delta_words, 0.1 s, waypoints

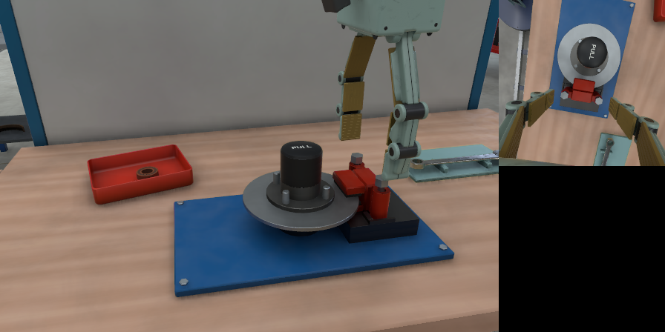R 168 241 542, 1 100 1, -21 0 98, 126. Camera 372, -1 44 90, 100 3 0

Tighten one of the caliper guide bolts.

R right 1 up 32 near 3 ccw 27 close 51
